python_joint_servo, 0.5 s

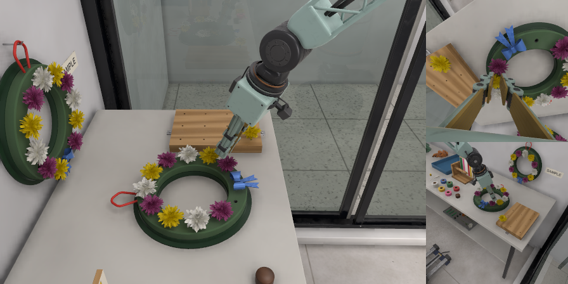R joints 32 35 101 0 20 1, 793 -486 88, 34 -22 -92, 54 84 0, 18. Torso joints 55. Base. Camera 812 238 655, 2 -80 -61, -100 -2 -1
arm.servo_j([0.567, 0.617, 1.764, -0.004, 0.349, 0.010])
arm.gripper.move(0.018)
torso.move(0.055)
base.move(0.000, 0.000, 0.000)

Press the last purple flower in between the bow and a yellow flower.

arm.servo_j([0.567, 0.641, 1.775, -0.005, 0.315, 0.010])
